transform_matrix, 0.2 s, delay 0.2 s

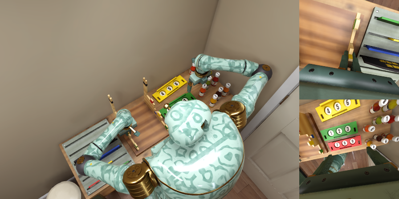R 348 -330 1031, 0 1 -100, -1 -100 -1, 104. L 389 123 869, 1 0 -100, 0 100 0, 9. Base. Camera -114 298 2168, 41 -27 -87, -56 -83 -1
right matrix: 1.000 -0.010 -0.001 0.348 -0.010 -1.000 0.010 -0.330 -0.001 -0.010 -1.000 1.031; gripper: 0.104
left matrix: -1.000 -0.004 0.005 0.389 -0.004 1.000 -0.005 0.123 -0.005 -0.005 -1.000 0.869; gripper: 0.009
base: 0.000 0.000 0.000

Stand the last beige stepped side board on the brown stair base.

left matrix: -1.000 -0.004 0.011 0.390 -0.004 1.000 0.000 0.123 -0.011 0.000 -1.000 0.845; gripper: 0.000
